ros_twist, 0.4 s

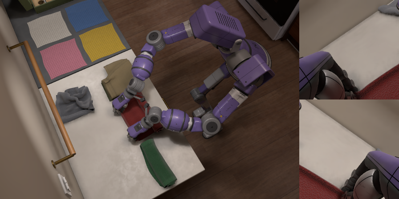R 701 -76 822, 13 3 -99, 99 3 13, 0, tips 15 37 125, 21 51 126, 9 52 126, -13 47 122. L 696 85 821, 12 -3 -99, -99 -3 -12, 0, tips 15 -38 125, 23 -51 126, 8 -51 126, -12 -47 122. Base. Camera 862 623 2415, -20 -39 -90, -89 46 0

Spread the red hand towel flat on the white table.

right_twist: {linear: {x: 0.007, y: 0.001, z: 0.000}, angular: {x: 0.01, y: -0.01, z: 0.00}}
right_gripper: {position: 0.000}
right_thumb: {thumb_x: 0.000, thumb_y: 0.000, thumb_z: 0.000}
right_index: {index_x: 0.000, index_y: 0.000, index_z: 0.000}
right_middle: {middle_x: 0.000, middle_y: 0.000, middle_z: 0.000}
right_ring: {ring_x: 0.000, ring_y: 0.000, ring_z: 0.000}
left_twist: {linear: {x: 0.007, y: 0.002, z: -0.001}, angular: {x: -0.01, y: -0.02, z: 0.00}}
left_gripper: {position: 0.000}
left_thumb: {thumb_x: 0.000, thumb_y: 0.000, thumb_z: 0.000}
left_index: {index_x: 0.000, index_y: 0.000, index_z: 0.000}
left_middle: {middle_x: 0.000, middle_y: 0.000, middle_z: 0.000}
left_ring: {ring_x: 0.000, ring_y: 0.000, ring_z: 0.000}
cmd_vel: {linear: {x: 0.000, y: 0.000}, angular: {z: 0.000}}
